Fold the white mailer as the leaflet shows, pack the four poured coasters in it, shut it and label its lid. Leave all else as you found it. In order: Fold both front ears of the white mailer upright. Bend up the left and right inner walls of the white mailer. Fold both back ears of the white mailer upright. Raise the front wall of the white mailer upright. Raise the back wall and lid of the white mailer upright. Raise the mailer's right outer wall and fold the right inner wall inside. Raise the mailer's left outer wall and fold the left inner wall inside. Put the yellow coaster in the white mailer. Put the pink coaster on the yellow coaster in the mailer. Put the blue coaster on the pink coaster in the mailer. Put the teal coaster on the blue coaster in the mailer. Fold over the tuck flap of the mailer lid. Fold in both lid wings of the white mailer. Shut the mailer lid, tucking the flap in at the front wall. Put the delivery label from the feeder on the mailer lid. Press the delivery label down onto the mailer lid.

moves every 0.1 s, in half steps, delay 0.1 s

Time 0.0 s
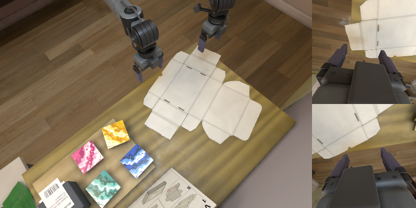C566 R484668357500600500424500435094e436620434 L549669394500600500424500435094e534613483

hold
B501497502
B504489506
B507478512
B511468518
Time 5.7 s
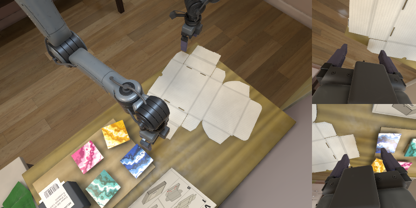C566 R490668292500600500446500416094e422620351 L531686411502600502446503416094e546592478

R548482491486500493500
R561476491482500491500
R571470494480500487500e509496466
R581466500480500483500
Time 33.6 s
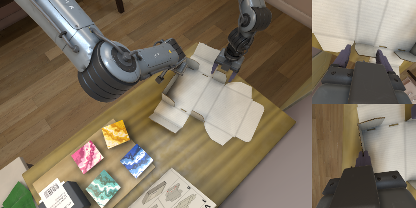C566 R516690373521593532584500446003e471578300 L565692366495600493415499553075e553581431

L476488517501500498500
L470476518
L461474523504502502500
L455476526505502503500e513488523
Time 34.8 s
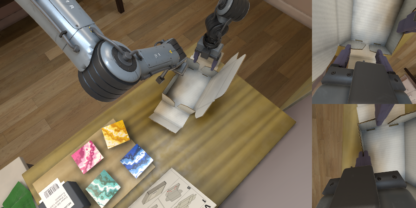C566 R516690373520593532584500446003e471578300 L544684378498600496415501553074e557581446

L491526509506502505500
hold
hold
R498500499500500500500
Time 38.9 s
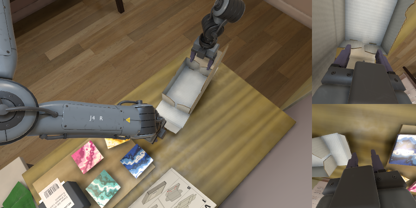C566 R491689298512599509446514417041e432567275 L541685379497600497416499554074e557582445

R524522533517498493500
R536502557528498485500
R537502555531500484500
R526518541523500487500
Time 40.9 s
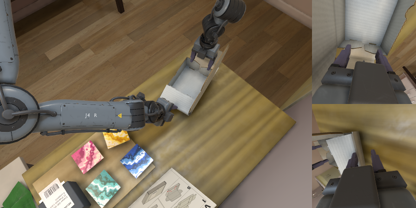C566 R508686323545582535454555430041e427575278 L542685379497600498416499554074e557582445

R526486545517506480500
R522486536511504488500e503512508
R517492527499502497500e514504503
R513498523491500504500e521502502
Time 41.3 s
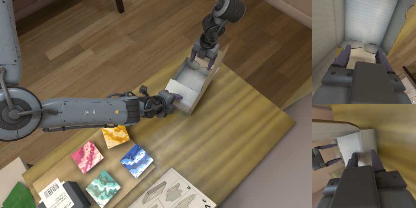C566 R513683332556572540459567438041e424580280 L542685379497600498416499554074e557582445

R506500514491500504500
hold
R498502499
hold
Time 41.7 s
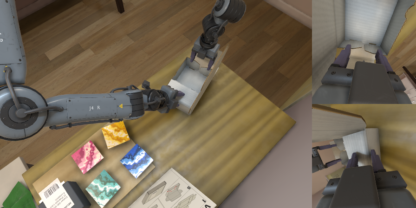C566 R515683334555575537458563435041e427580281 L542685379497600498416499554074e557582445

hold
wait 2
R498504499
hold
hold
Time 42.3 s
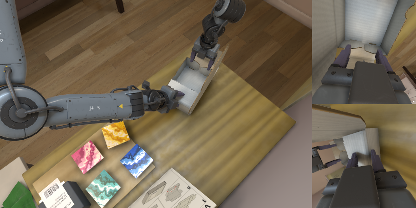C566 R514683334555575537458563435041e427580281 L542685379497600498416499554074e557582445

hold
R503510504477502513500
R506518505455506522500
R509520505447506520500
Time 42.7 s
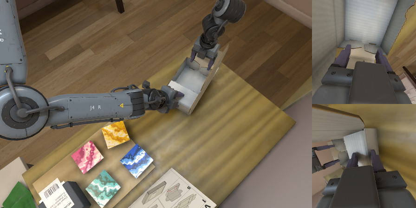C566 R514684334552579532455557431041e429580281 L542685379497600498416499554074e557582445

R504524500447506515500e564522529
R504526497449506507500e558526535
R503530495453506500500e549530539
R501532494457506496500e542530540
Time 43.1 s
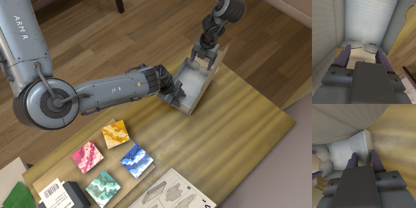C566 R516688335544590501448526419041e441584286 L542685379497600498416498554074e557582445

R498530490463504492500e540524537
R494528486471502491500e537514528
R492524480480502492500
R491514482489500494500 L496520503
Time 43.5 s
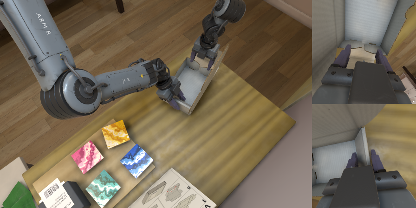C566 R516695333548583471445503416041e450589294 L542685379497600498416498554074e557582445

R490502484496500498460 L496520500
R491498486
hold
hold
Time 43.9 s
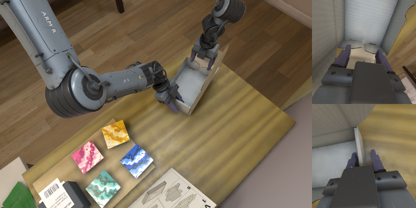C566 R515696330550580467445500416041e451589294 L542685379497600498416499554074e557582445

hold
R493500492497500501500
hold
hold
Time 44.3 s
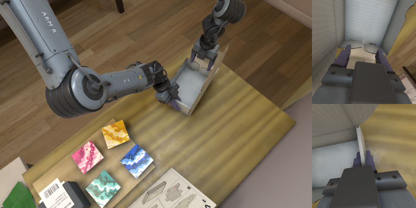C566 R515696330551580468445501416014e451589294 L541685378497600498416499554074e557582444

R492506494500500500497
R492514494
R494516495
R492522494
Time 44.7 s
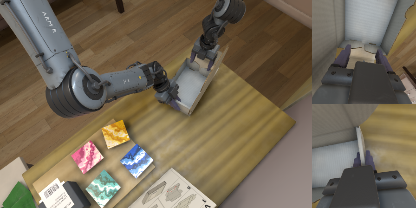C566 R515697330551580467445501416013e451589295 L541685378497600498416499554074e557582444

R492528494499500502508
R492532494
R492534494
R492536494499500497508
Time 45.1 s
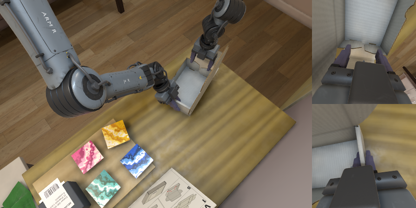C566 R515698330550581468445500416014e451590295 L541685378497600498416499554074e557582444

hold
hold
R497518496496500495490 L502490514496498503500
R499510497 L506462523493492505467
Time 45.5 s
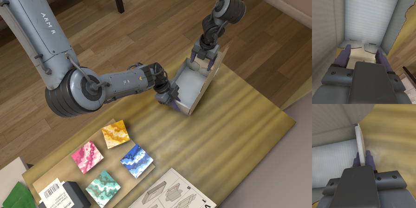C566 R515698330549581469445501416014e450590295 L541686378497600498416499554074e557582444

R501506498 L510456528492474507500
L511468531494456508500
L511484540497444510500
L517492541499438511500
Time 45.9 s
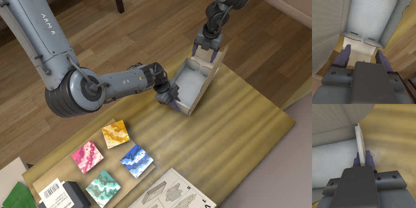C566 R515698330549581468445501416013e450591295 L543678384494599491407497537075e559580457

L522496541499434511500
L525500543499434511500e494494560
L530506543497436510500e493492557
L537510542498436508500
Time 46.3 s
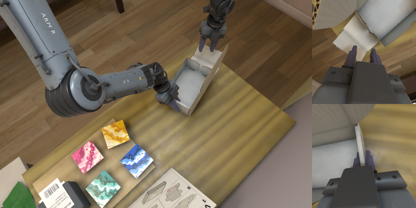C566 R515698330549581468445500416013e450590295 L548677393491599487401490489041e558579471

L541512542499434506500
L546514542502434505500
L547516545502436505500
L546518542502438505500
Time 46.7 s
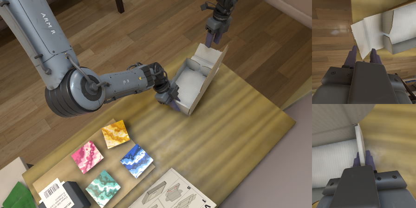C566 R515698330549581468445500416013e450590295 L557679403494598482419485443041e555578482

L536536539504454505500
L526552527507472504500
L512538515508486502500
L506514505
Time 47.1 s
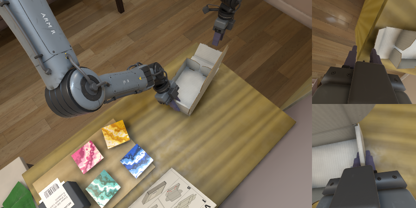C566 R515698330549581468445500416013e450590295 L565687411496599484444485418041e553580485

hold
L499502502
hold
hold
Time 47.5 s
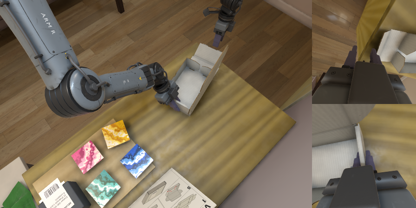C566 R515698330549581468445500416013e450590295 L566688412497599486446486417041e553581484

hold
hold
L501500498
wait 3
L499516497501502503500
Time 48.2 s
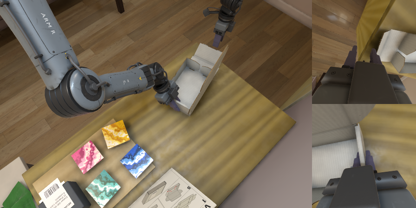C566 R515698330549581468445500416013e450590295 L566688411497599486446486417041e553581484

L494530490499502506500
L476520465486502513500e499512481
L462506444475500521500
L465506446474500520500
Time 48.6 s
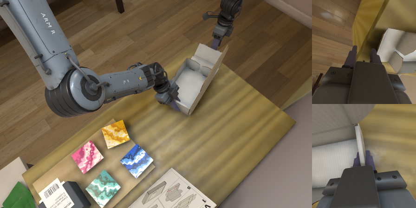C566 R515698330549581468445500416013e450590295 L562692406489597479446477419041e552584480

L473518461479500514500
L486530479497500501500
L494538495517500489500
L499532502531500480500
